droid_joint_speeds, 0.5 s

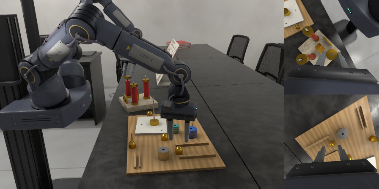R joints 27 52 17 70 -38 59 -67, 567 -371 73, 0 0 -100, -94 34 0, 42. L joints 1 25 -14 112 6 57 44, 357 213 157, -23 -38 -90, -86 52 0, 37. Torso joints 504. Base. Camera 481 -1149 483, -4 95 -31, 100 2 -6

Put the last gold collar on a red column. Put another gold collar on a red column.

[0.00, 0.00, 0.00, 0.00, 0.00, 0.00, 0.00, 0.62, 0.01, 0.02, 0.00, 0.00, 0.00, -0.02, -0.02, 0.73, 0.000, 0.000, 0.000, 0.000]
